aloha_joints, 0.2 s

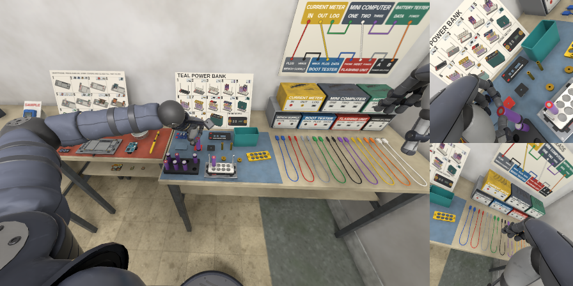R joints 113 53 -69 120 -93 102 -114, 444 -192 440, 0 0 -100, 100 0 0, 96, tips 15 -12 123, 21 106 124, 4 106 125, -13 107 122, -28 104 102. L joints 74 62 -80 118 49 -71 64, 534 254 164, 0 -1 -100, -100 -5 0, 5, tips 18 -32 106, 20 -61 108, 6 -45 63, -10 -42 56, -22 -42 51. Torso joints 760. Base. Camera 126 28 620, 66 24 -71, 34 -94 0
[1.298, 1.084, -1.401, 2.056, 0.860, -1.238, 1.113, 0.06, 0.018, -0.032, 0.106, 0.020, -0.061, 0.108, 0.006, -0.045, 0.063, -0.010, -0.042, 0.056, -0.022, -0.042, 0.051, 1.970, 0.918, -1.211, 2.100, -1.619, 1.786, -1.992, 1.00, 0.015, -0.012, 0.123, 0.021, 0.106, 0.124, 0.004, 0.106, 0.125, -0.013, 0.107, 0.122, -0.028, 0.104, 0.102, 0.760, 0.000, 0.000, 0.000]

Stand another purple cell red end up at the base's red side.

[1.347, 0.896, -1.419, 2.040, 0.809, -1.464, 1.353, 0.00, 0.019, -0.042, 0.101, 0.020, -0.050, 0.102, 0.007, -0.045, 0.062, -0.010, -0.043, 0.056, -0.021, -0.041, 0.051, 1.971, 0.919, -1.210, 2.100, -1.618, 1.786, -1.993, 1.00, 0.015, -0.012, 0.123, 0.021, 0.106, 0.124, 0.004, 0.106, 0.125, -0.013, 0.107, 0.122, -0.028, 0.104, 0.102, 0.760, 0.000, 0.000, 0.000]
